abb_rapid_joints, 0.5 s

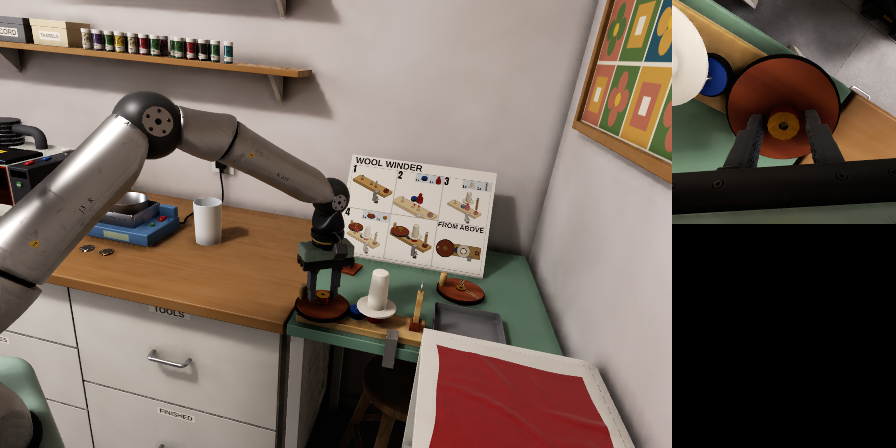R joints -15 45 -24 79 20 60 97, 653 -3 838, 0 0 -100, -94 35 0, 40. Torso joints 413. Base. Camera 77 -615 1338, 65 67 -37, 74 -67 8
MoveAbsJ [-14.7,45.0,-24.3,78.7,19.5,60.3,97.3], vmax, fine, tool0;
g_MoveTo 40.4;
Set_torso [413.5];
Set_base [0.0,0.0,0.0];

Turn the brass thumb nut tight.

MoveAbsJ [-6.0,43.0,-10.0,78.7,8.1,58.8,42.2], vmax, fine, tool0;
Set_base [0.1,0.0,0.0];
